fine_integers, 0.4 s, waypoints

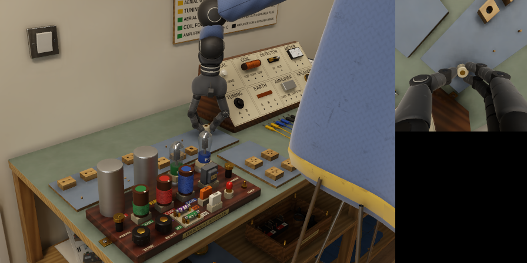R 755 -261 47, 0 0 -100, 70 71 0, 13, tips 0 -19 175, 15 18 178, -15 15 178. Base. Camera -166 665 670, 65 -62 -44, -68 -73 4
75499,-26073,4727,-11906,-29004,-44,1253,0,-1851,17496,1517,1795,17763,-1517,1509,17755,0,0,0

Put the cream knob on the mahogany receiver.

75459,-26139,6134,-11886,-29079,-19,22,0,1497,15585,1517,-1156,16362,-1517,-1288,16336,0,4,2
